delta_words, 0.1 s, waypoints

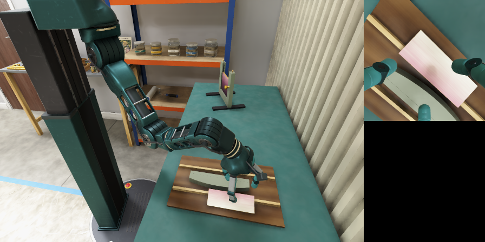R 165 550 415, 14 99 -6, -99 14 -2, 81, tips 0 -49 153, 42 24 152, -42 24 152. Base. Camera 637, -2 57 82, 100 4 0

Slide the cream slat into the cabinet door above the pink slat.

R left 4 down 3 near 16 tipaway 6 cw 5 tipright 1 open 1t500500500i500500500m499501500 B500500500
